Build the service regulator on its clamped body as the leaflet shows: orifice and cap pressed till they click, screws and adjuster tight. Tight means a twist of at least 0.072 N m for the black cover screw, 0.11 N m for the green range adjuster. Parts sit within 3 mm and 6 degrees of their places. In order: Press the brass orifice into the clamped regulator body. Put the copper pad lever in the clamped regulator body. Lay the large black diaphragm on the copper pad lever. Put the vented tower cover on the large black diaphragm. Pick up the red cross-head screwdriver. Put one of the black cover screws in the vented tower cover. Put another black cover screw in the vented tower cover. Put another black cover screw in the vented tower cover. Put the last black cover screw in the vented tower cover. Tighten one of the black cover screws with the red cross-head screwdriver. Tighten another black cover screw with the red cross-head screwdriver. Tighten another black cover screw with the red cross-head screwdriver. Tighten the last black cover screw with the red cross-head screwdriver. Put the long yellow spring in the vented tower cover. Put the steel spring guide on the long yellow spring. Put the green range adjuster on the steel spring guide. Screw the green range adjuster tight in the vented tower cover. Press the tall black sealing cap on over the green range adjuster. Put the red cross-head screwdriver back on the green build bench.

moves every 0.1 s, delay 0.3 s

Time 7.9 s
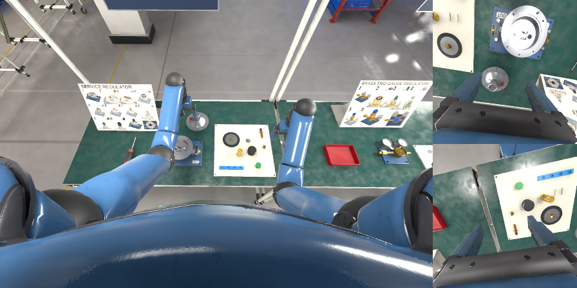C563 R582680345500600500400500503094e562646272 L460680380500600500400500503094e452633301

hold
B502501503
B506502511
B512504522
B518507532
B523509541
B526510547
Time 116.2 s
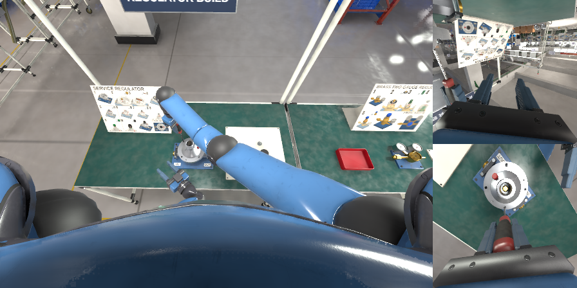C563 R453678360500600500462500407031e506613299 L435691315426497567435478427049e430649232

R501499499500446500500
R501499499501446500500
R501500499501445500500
R501500500500449500500
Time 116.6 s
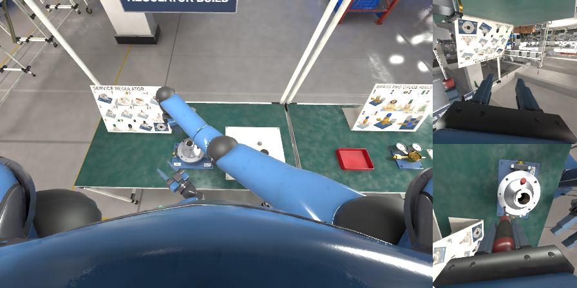C563 R453678359500600500543500410031e506614299 L436691315426497567435478427049e430649232

R501502500500469500500
R500505500500493500500
R500504500500522500500
R499503500500544500500
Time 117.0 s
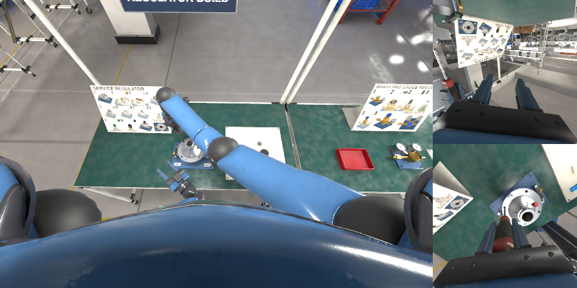C563 R454679359500600500594500465031e506614299 L435691315426497567435478427049e430649232

R499503500500553500500
R499502501500555500500
R499502501500555500500
R500502501500555500500
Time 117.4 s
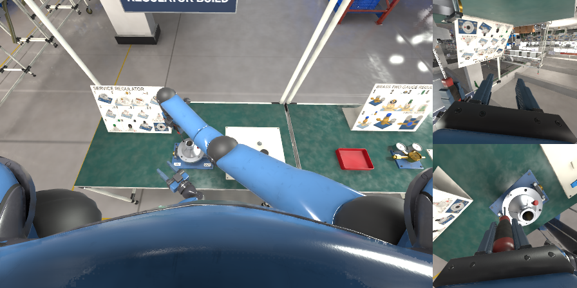C563 R454679360500600500564500424031e506613300 L435691316426497567435478427049e430649232

R500502501501555500500
R500502501501555500500
R500502501500555500500
R501502502500555501500
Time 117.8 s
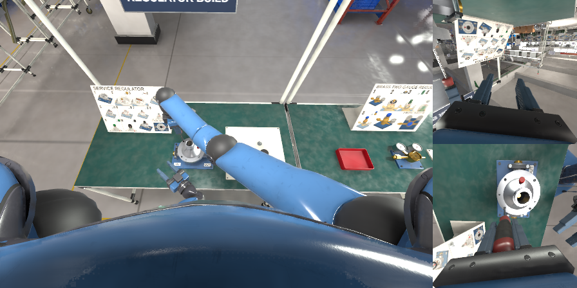C563 R453679360500600500487500401031e505613300 L435691316426497567435478427049e430649232

R501502501500555501500
R501502501500555500500
R501502501500555500500
R501502501500555500500
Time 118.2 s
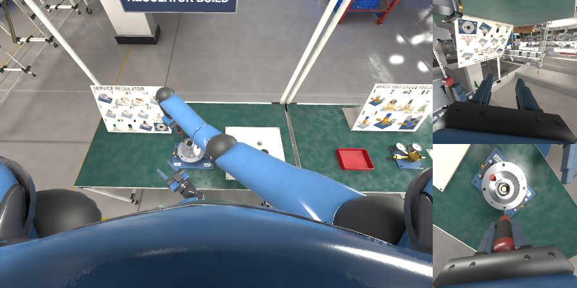C563 R454679360500600500424500435031e505612300 L435691316426497567435478427049e430649232

R501502500501555500500
R501502500501555500500
R501502500500555500500
R502502500500555500500
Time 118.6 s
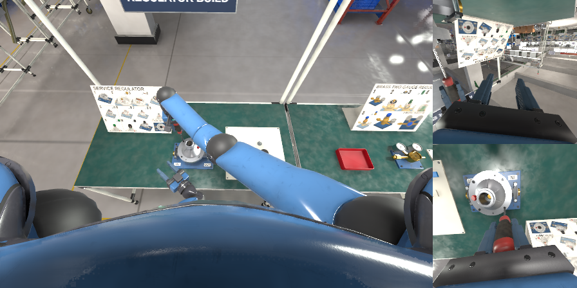C563 R454679361500600500401500512031e505612300 L435691316426497567435478427049e430649232

R502502500500555500500
R501502500500555500500
R501502499500555500500
R501502499501555500500
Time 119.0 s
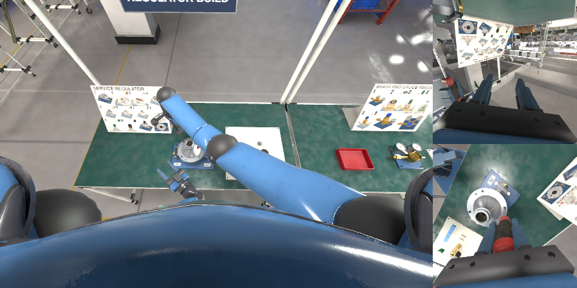C563 R454679360500600500442500582031e506613300 L435691316426497567435478427049e430649232

R501502499500555500500
R500502499500552500500
R500502499500532500500
R500502499500511500500
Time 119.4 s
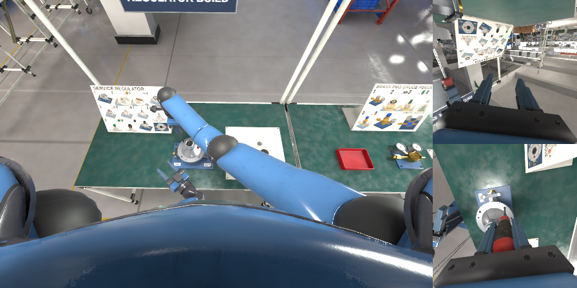C563 R454679360500600500531500595031e506614300 L435691316426497567435478427049e430649232

hold
R500502500500501500500
hold
hold
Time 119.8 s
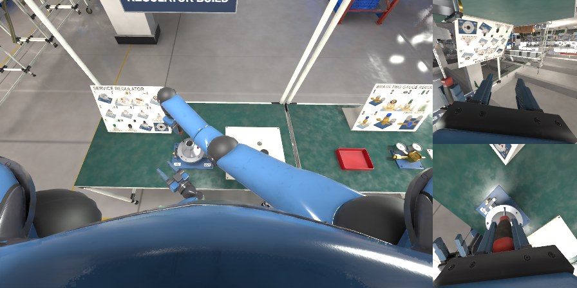C563 R454680360500600500557500582031e506614299 L435691316426497567435478427049e430649232

R501499500
R501496500500496500500
R500496501500477500500
R500497501500457500500
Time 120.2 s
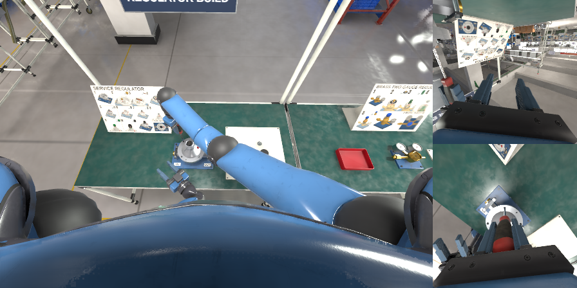C563 R454679360500600500557500582031e506614299 L435691316426497567435478427049e430649232

R500498500500448500500
R500499500500446500500
R500500501500446500500
R500500501500446500500
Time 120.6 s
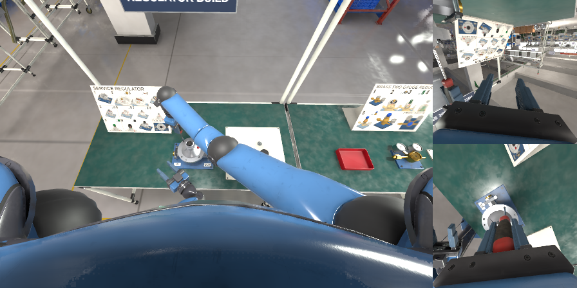C563 R454678360500600500516500599031e506614299 L436691315426497567435478427049e430649232

R499500501500446500500
R499499500500446500500
R499499500500445500500
R499500500500445500500
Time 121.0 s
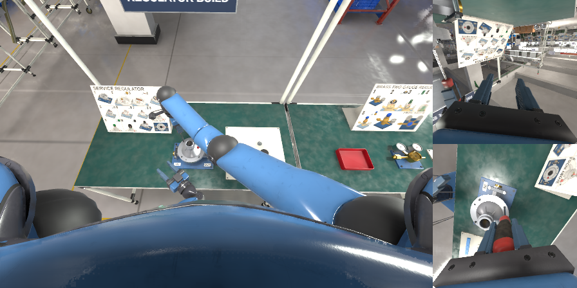C563 R454678360500600500438500578031e506613300 L436691315426497567435478427049e430649232

R499499500500446500500
R499499499500446500500
R499499499500446500500
R499500499500446500500
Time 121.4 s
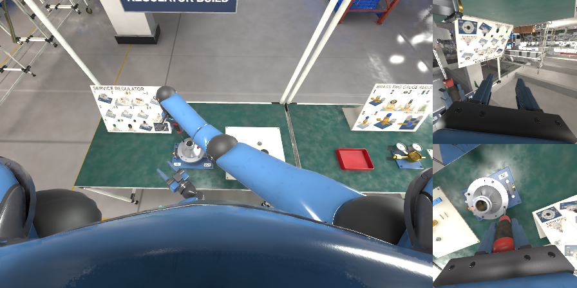C563 R454679361500600500400500506031e506613300 L436691315426497567435478427049e430649232

R500500499500446500500
R500499498500446500500
R500499498500446500500
R500500499500445500500
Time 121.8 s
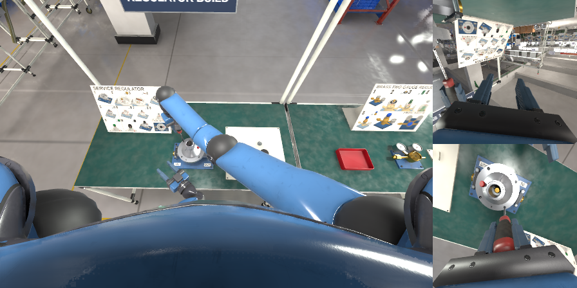C563 R453678360500600500428500430031e506613300 L436691315426497567435478427049e430649232

R500500499500445500500
R500499499501446500500
R501499499501446500500
R501500499500446500500
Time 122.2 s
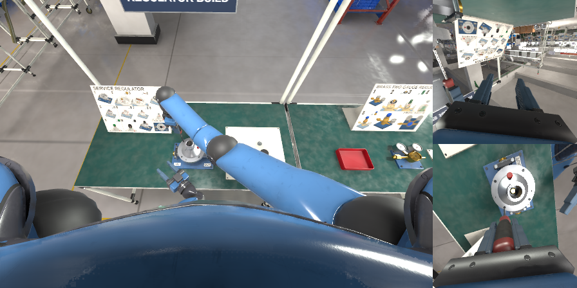C563 R453679360500600500504500400031e506613300 L436691315426497567435478427049e430649232

R501500499500446500500
R501500500500450500500
R501502500500469500500
R500504500500493500500
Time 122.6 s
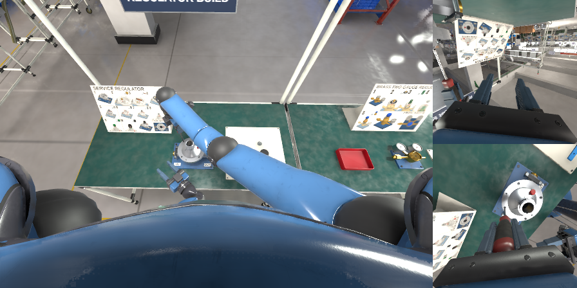C563 R454679359500600500582500443031e506614299 L436691315426497567435478427049e430649232

R500504500500521500500
R499503500500544500500
R499503500500553500500
R499502501500554500500
